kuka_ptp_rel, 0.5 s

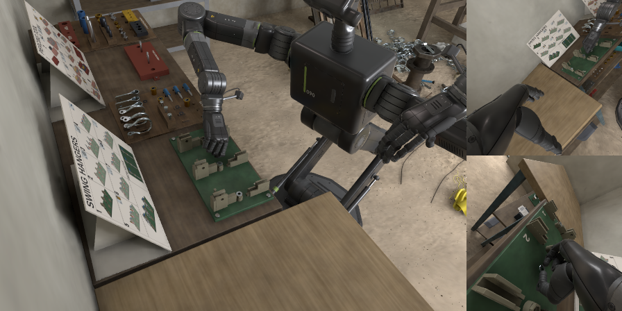R joints 116 54 -111 124 75 -40 -3, 468 -123 11, 32 -9 -94, 26 96 -1, 3, tips 17 33 106, 19 59 108, 7 43 68, -10 41 60, -22 41 55. L joints 127 81 -55 108 114 -108 12, 326 367 311, 0 0 -100, -87 49 0, 96, tips 15 12 123, 21 -106 124, 4 -106 125, -13 -107 122, -28 -104 102. Torso joints 172. Base. Camera 999 546 861, -48 -52 -71, -75 67 2

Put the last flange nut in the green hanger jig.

R: PTP_REL {A1 -0.77, A2 0.09, A3 -0.23, A4 0.04, A5 -1.16, A6 0.40, A7 0.39}
R: GRIP(0.0)
